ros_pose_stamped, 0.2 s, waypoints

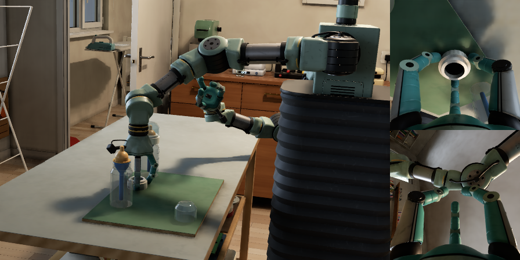R 448 79 305, 1 84 54, -35 -50 79, 30, tips 0 -23 146, 20 11 146, -20 12 146. L 599 296 27, 0 0 -100, 98 -19 0, 59, tips 0 36 147, 33 -19 147, -33 -19 146. Camera 116 1749 565, 20 -95 -23, -97 -22 5
right_pose: {position: {x: 0.4483, y: 0.0795, z: 0.3045}, orientation: {x: -0.081, y: 0.475, z: 0.862, w: 0.160}}
right_gripper: {position: 0.0298}
right_thumb: {thumb_x: 0.0000, thumb_y: -0.0229, thumb_z: 0.1461}
right_index: {index_x: 0.0196, index_y: 0.0115, index_z: 0.1463}
right_middle: {middle_x: -0.0198, middle_y: 0.0118, middle_z: 0.1465}
left_pose: {position: {x: 0.5991, y: 0.2961, z: 0.0269}, orientation: {x: 0.770, y: 0.638, z: 0.001, w: 0.002}}
left_gripper: {position: 0.0595}
left_thumb: {thumb_x: 0.0000, thumb_y: 0.0364, thumb_z: 0.1468}
left_index: {index_x: 0.0332, index_y: -0.0191, index_z: 0.1466}
left_middle: {middle_x: -0.0334, middle_y: -0.0193, middle_z: 0.1465}

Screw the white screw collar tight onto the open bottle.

right_pose: {position: {x: 0.4486, y: 0.0797, z: 0.3043}, orientation: {x: -0.081, y: 0.475, z: 0.861, w: 0.160}}
right_gripper: {position: 0.0299}
right_thumb: {thumb_x: 0.0000, thumb_y: -0.0221, thumb_z: 0.1461}
right_index: {index_x: 0.0195, index_y: 0.0115, index_z: 0.1462}
right_middle: {middle_x: -0.0204, middle_y: 0.0118, middle_z: 0.1464}
left_pose: {position: {x: 0.5985, y: 0.2966, z: 0.0293}, orientation: {x: 0.771, y: 0.637, z: 0.001, w: 0.002}}
left_gripper: {position: 0.0423}
left_thumb: {thumb_x: 0.0000, thumb_y: 0.0304, thumb_z: 0.1468}
left_index: {index_x: 0.0292, index_y: -0.0171, index_z: 0.1466}
left_middle: {middle_x: -0.0294, middle_y: -0.0173, middle_z: 0.1465}
